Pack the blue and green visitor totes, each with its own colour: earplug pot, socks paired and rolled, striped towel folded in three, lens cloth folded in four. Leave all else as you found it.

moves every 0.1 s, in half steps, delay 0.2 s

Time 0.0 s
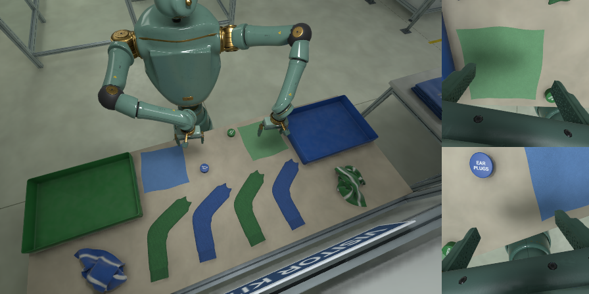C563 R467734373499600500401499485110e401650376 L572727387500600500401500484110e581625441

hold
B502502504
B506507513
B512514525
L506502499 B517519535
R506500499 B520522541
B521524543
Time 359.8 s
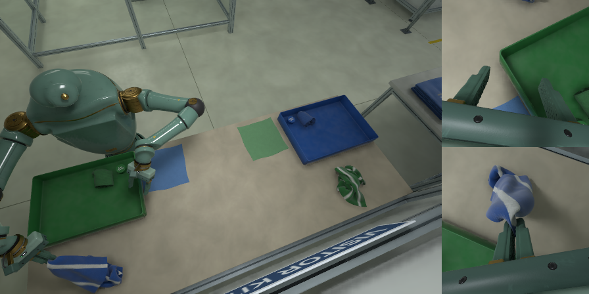C563 R352717239534588468438495422005e279700293 L411732309474576440408500540072e475686396

R513438500482524481500 L502508507491506505506
R513436500482522481500 L503508510489506504500
R513436500483522482500 L503506510489506504505
R513440503485522483500 L501506508492506504500
R510448503485520486500 L502506507492506504500
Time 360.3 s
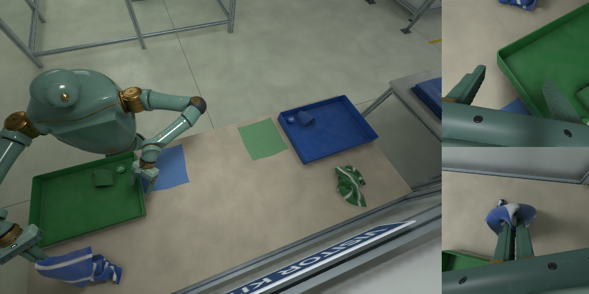C563 R356701239539575447422496437005e278696293 L412734311467569436411500546084e476691402

R507462500489514489500 L501504506
R503474500493510492500 L499502504496504502500
R502486501 L499500502
R499494502498502499500 L500500500500500500504
hold
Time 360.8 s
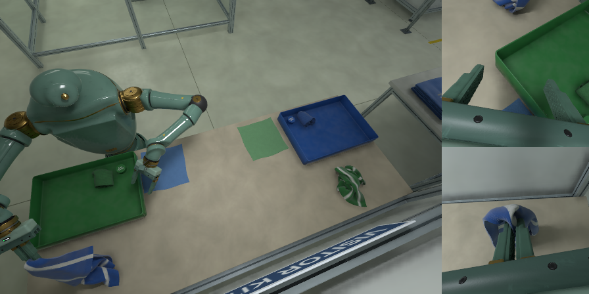C563 R358689239539565434414500449005e279692293 L412736313462564434413500550089e477694407

L499498502500500500497
hold
hold
hold
hold
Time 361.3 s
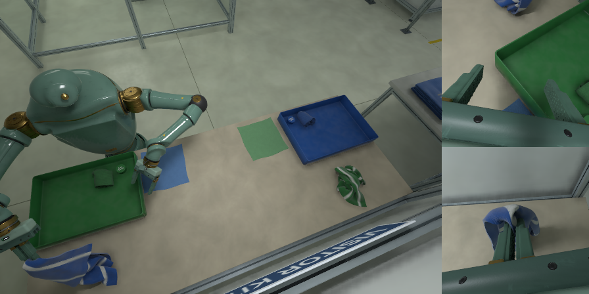C563 R358688239539564434413500450005e279692293 L412736313462564434413500550090e477694407

L499500502
hold
R499500502 L498498503
hold
hold
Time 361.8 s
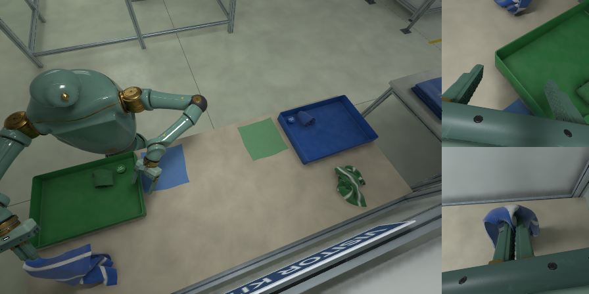C563 R358688239538564434413500450005e279692293 L412736313462564434413500550090e477694407

hold
hold
hold
hold
R499496502
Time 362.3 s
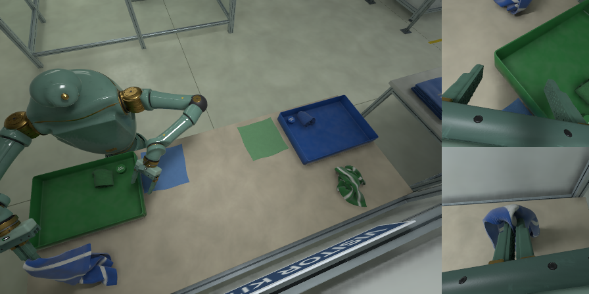C563 R358689239538564434413500450005e279692293 L412736313462564434413500550090e477694407

R499488502e498486503 L499490502e499498502
R498476503e500474507 L499478502e498494506
R498462506498502499500e501464511 L499464504e495484506
R498452506e503458512 L499454504e494474508
R499444504e506452515 L500446503e494470508
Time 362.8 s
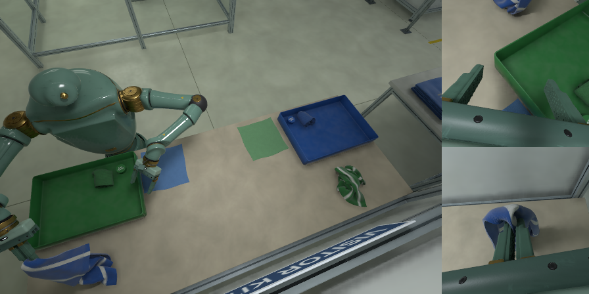C563 R358686239538564434413500450005e279689294 L412734313462564434413500550090e477693407

R499442502e506448515 L500444500498500499500e492466507
R499446502e506450515 L499448502e494464505
R499452502e505456514 L499452502e494464505
R500456500e505458514 L500454500e494464505
R502456501e505456514 L500456500e494464505
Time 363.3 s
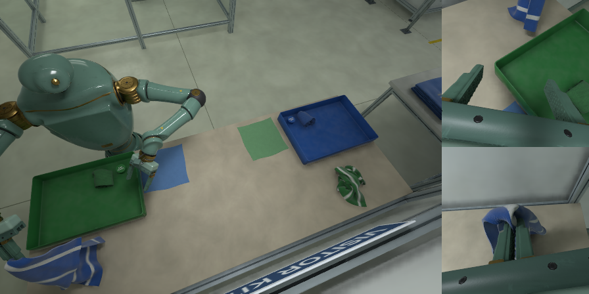C563 R358673240538564433413500450005e280677298 L412720313462564433414501550090e475685409

R499454502e503456512 L500456500e494462505
R499456502e503458512 L500456503e494464505
R500454500e506456512 L500454503e494464505
R500456500e506458512 L500456500e495464504
R500458500e506460512 L500458500e494466501
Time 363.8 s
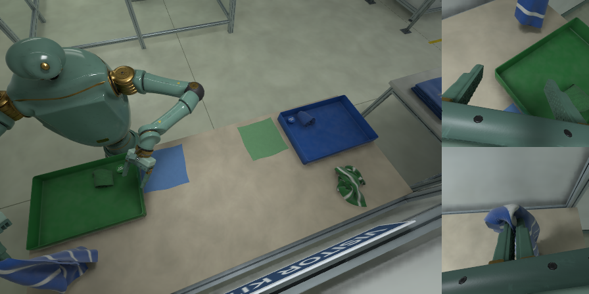C563 R358661239538564433413500450005e281665301 L412709313462564433413501550090e474675410

R500460500e505462509 L500460500502500501500e493468502
R500460500e507462510 L500460500e493468502
R500460500e507462510 L500460500e493468502
R500466500e505464509 L499466502e493470502
R500480500500500500500e505478506 L499478502e496484502
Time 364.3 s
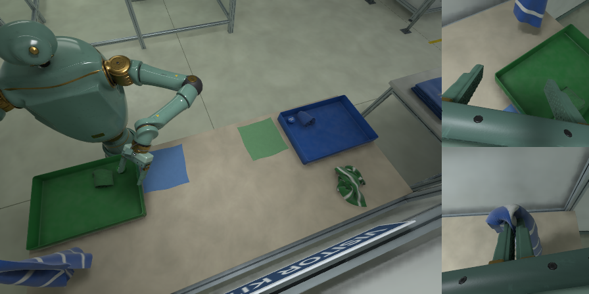C563 R358651239538564433413500450005e283655304 L412698313462564434414500550090e472667411

Re505494504 Le497500500
hold
L501498498
hold
hold
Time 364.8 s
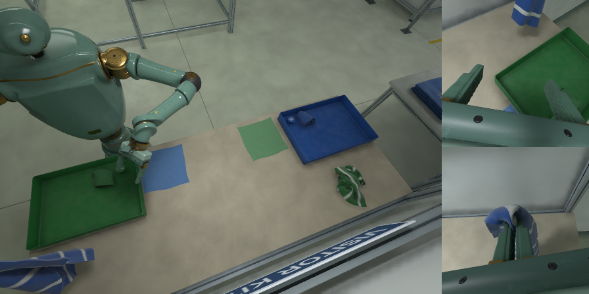C563 R358646239538564433413500450005e284650305 L412693313462564434413500550090e471663411

hold
hold
hold
hold
hold
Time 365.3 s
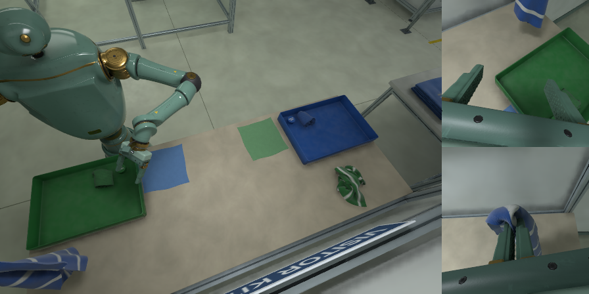C563 R358646239538564433413500450005e284650305 L412693313462564434413500550090e471664411

hold
hold
hold
B500504500
B500509500
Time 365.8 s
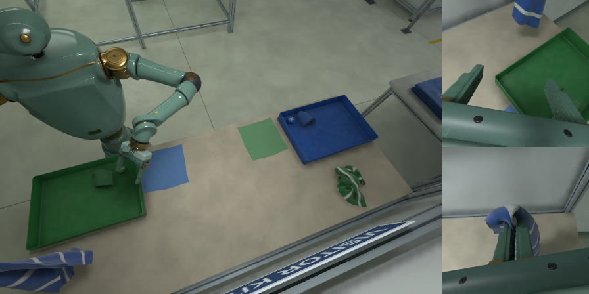C563 R358646239538564433413500450005e284650305 L412693313462564434413500550090e471664411

B499515500
B499519500
B499524500
B499529500
B498533499
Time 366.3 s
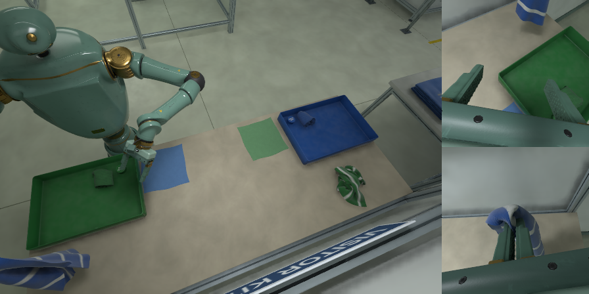C563 R363646241538564433413500450005e289650308 L417693315462564434413500550090e476664413

B498537499
R500498503 B498542500
B498545500
B497548500
B497551499
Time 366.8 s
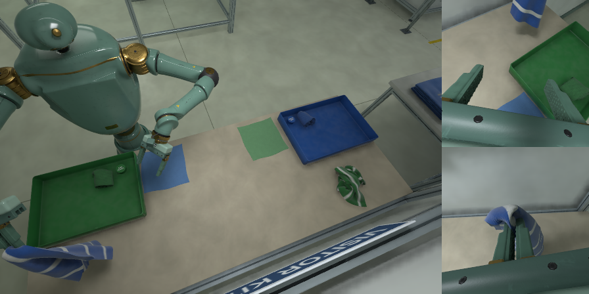C563 R379646248538564433413500450005e306650315 L433693322462564434413500550090e493663420

B497554499
B498555500
B498557500
B497559499
B497560499
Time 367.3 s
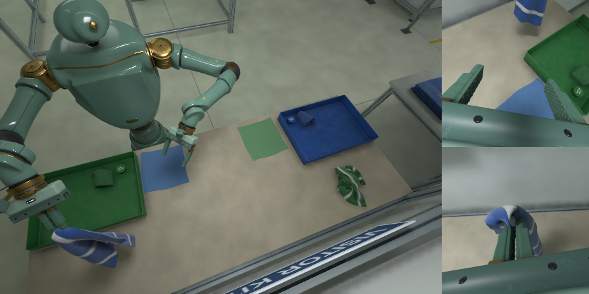C563 R404646258538564433413500450005e330650325 L458693332462564434414500550090e517663430

B497561500
B497560500
B497560499
B497558499
B497558500
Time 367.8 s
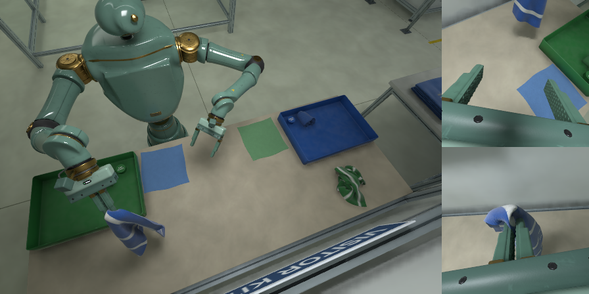C563 R433646270538564433413500451005e359650337 L487693344461564434414500550090e546663442

B497556500
B497554499
B498551499
B498548500
B498545500
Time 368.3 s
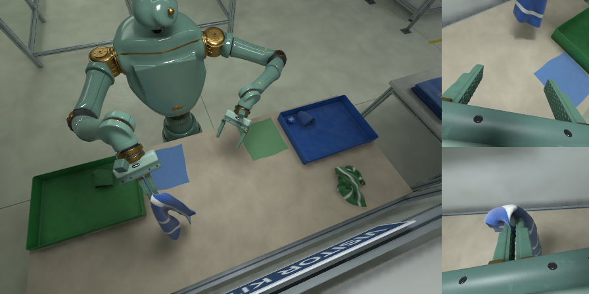C563 R460646282538564433413500451005e386650349 L514693355461564434414500551090e573663453

B498541500
B498538500
B498534500
B498529499
B499524499
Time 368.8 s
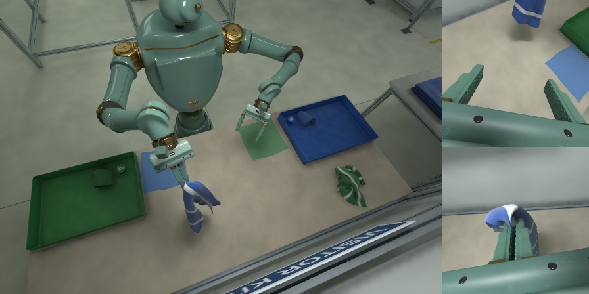C563 R480646290538564433413500451005e407650357 L535693364461564434414500551090e594663461

B499520500
B499515500
B500510500
hold
hold
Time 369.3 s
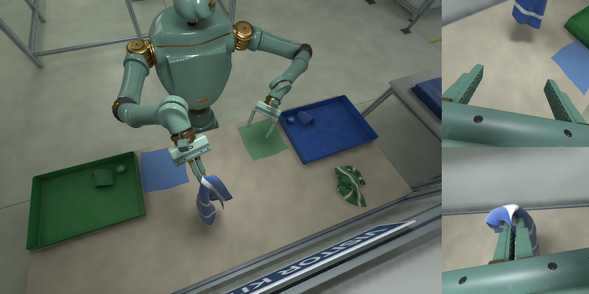C563 R491646295538564433413500451005e418650362 L546693368461564434414500551090e605663466

hold
hold
hold
hold
hold
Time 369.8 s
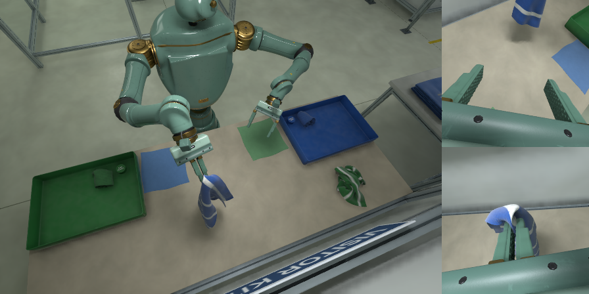C563 R492646295538564433413500451005e419650362 L546693368461564434414500551090e606663466

hold
hold
hold
hold
hold
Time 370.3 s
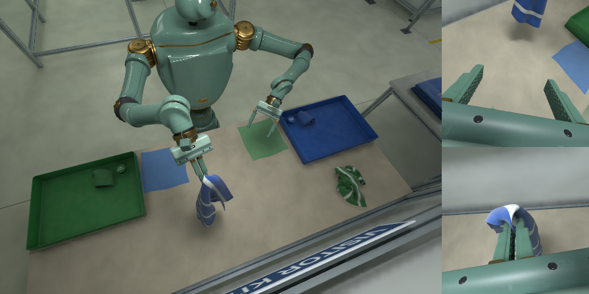C563 R492646295538564433413500451005e419650362 L546693368461564434414500551090e606663466

hold
hold
hold
hold
hold
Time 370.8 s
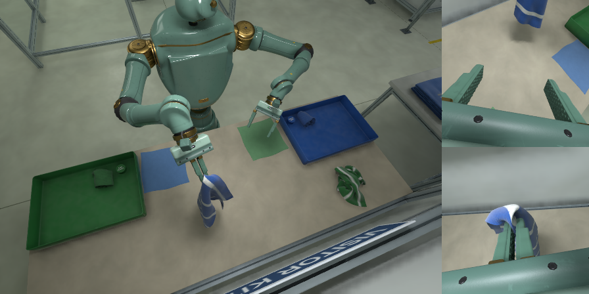C563 R492646295538564433413500451005e419650362 L546693368461564434414500551090e606663466

hold
hold
R500498503500498500500
R501498506500494500500
R500500510500490500500
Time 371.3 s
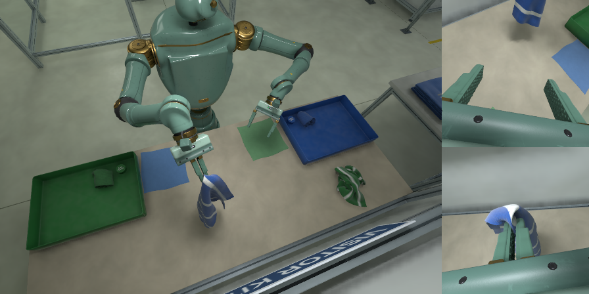C563 R492646295538564433413500451005e419650362 L546693368461564434414500551090e606663466

R500500513500486500500
R501500516500482500500
R503500520501478498500
R503500522500474497500
R502500524498472499500
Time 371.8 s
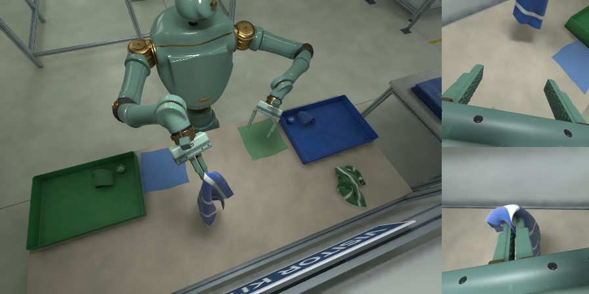C563 R492646297544564437418500442005e416652362 L546693368461564434414500551090e606663466

R500500523500472500500
R503500522500472500500
R503500522500474500500
R502500524500474500500
R502500524500472500500
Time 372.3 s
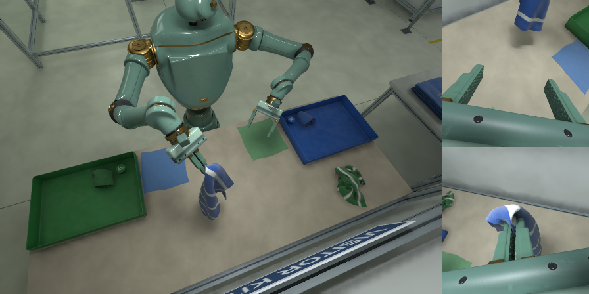C563 R493647303558564449434500425005e412655362 L546693368461564434414500551090e606663466

R502500524500472500500
R502500524500472500500
R501500526500472500500
R501500526500472500500
R501500526500474500500
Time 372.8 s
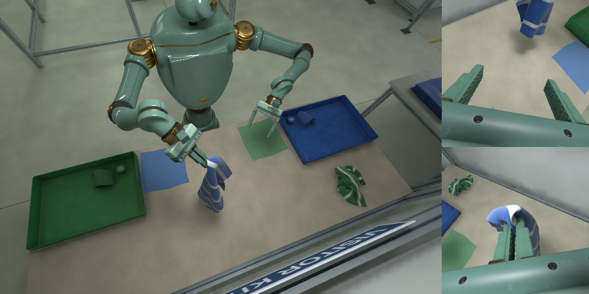C563 R494647309568564464454500411005e410656362 L546693368461564434414500551090e606663466

R501500526500474500500
R499502524500472500500
R499500524500472500500
R499500524500472500500
R501500526500472500500
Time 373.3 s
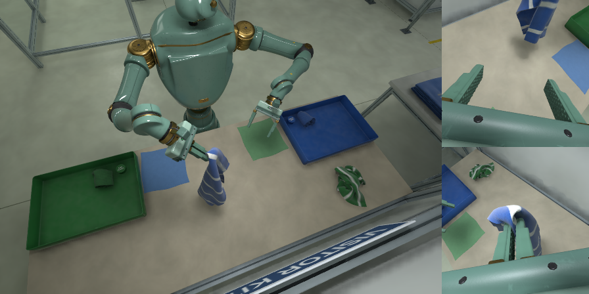C563 R494648315575564481476499403005e410657362 L546693368461564434414500551090e606663466

R501500526500472500500
R499500524500474500500
R499500524500474500500
R498500526500472500500
R498500526500472500500
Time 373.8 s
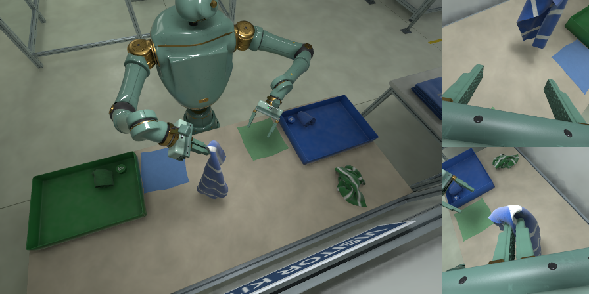C563 R494648321577564500500499400005e412657362 L547693368461564434414500551090e606663466

R497500523500474500500
R497500523502476501500
R497500520500478500500
R498500516500482500500
R499500512500486500500
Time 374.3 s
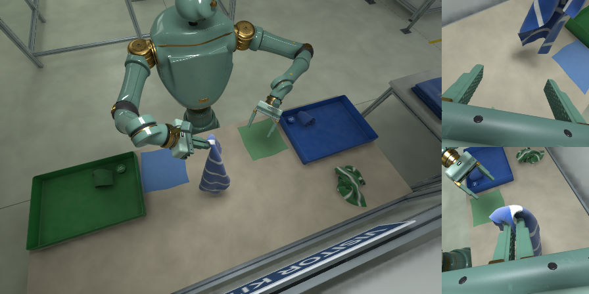C563 R493648327575564518523500403005e414655362 L546693368461564434414500551090e606663466

R498498509500490500500
hold
R500498503
hold
hold
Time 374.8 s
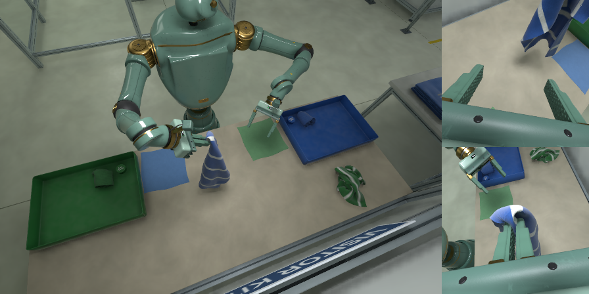C563 R493649330572564526534500406005e416654362 L547693368461564434414500551090e606663466

hold
hold
hold
hold
hold
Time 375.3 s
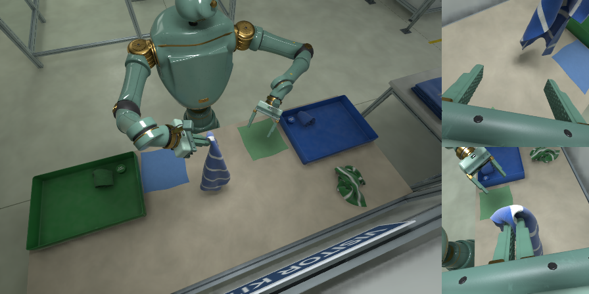C563 R493649330572564526534500406005e416654362 L546693368461564434414500551090e606663466

hold
hold
hold
hold
hold
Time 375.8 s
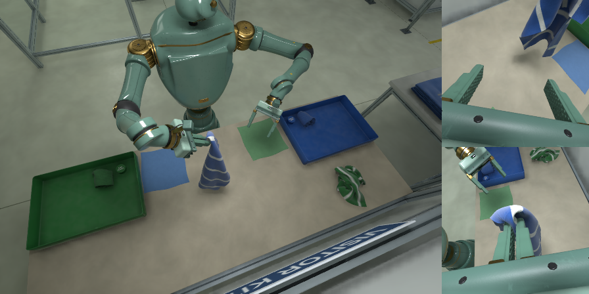C563 R493649330572564526534500406005e416654362 L546693368461564434414500551090e606663466

hold
hold
hold
hold
hold
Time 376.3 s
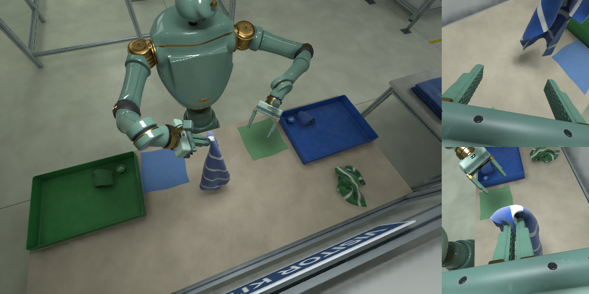C563 R493649330572564526534500406005e416654362 L546693368461564434414500551090e606663466

hold
hold
hold
hold
hold
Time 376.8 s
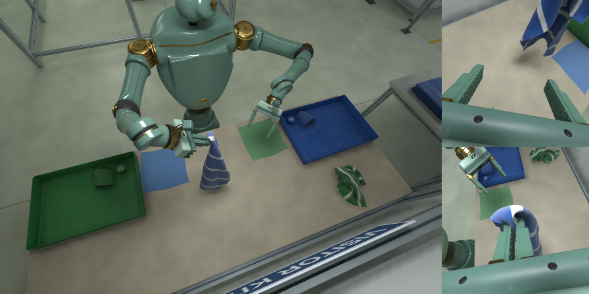C563 R493649330572564526534500406005e416654362 L546693368461564434414500551090e606663466

hold
hold
hold
hold
hold
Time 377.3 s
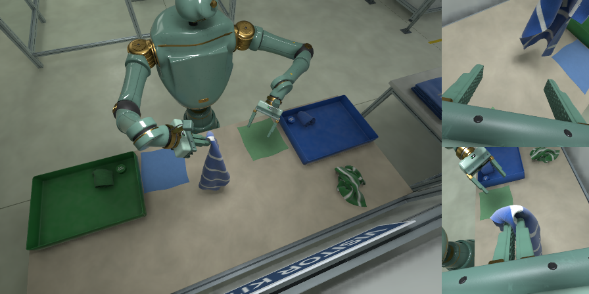C563 R493649330572564526534500406005e416654362 L546693368461564434414500551090e606663466

hold
hold
hold
hold
hold
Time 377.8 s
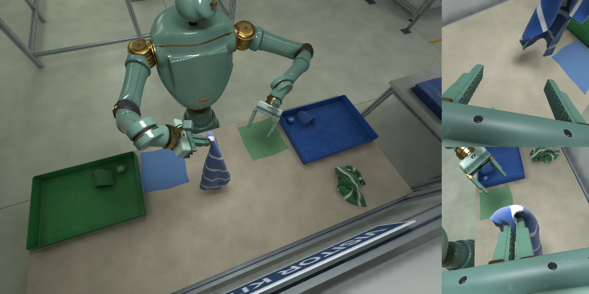C563 R493649330572564526534500406005e416654362 L546693368461564434414500551090e606663466

hold
R499500502500500500500 L497498500
R499500502500502500500 L494496498499500502503
R499498502500506500500 L491496495496502502500
R499498502500510500500 L488494493495502504494
R500500503500514500500 L485492491495504504500
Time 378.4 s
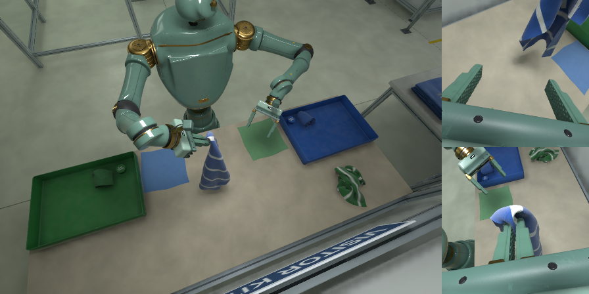C563 R493649330572564525533500405005e416654362 L546693368461564434414500551093e606664466

R502500501500516500500 L483490487494504505494
R500498500500516500500 L481490485494504505500
R499498502501516498500 L478490486492502504500
R499498502501518498500 L478490486492504504500
R499498502500520500500 L475490486491504505496
